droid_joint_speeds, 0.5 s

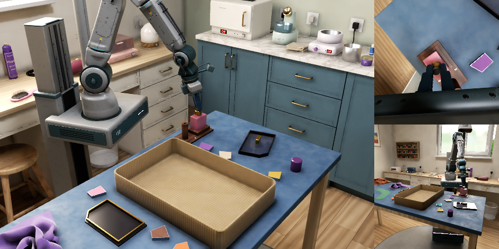R joints -23 15 -9 133 22 22 137, 428 119 120, 20 15 -97, 60 -80 0, 13. Torso joints 492. Base. Camera 884 -1238 783, -31 83 -46, 94 35 -1

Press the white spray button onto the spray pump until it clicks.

[-0.04, -0.08, -0.05, 0.01, -0.05, 0.06, 0.05, 1.00, -0.001, 0.000, 0.000, 0.000]
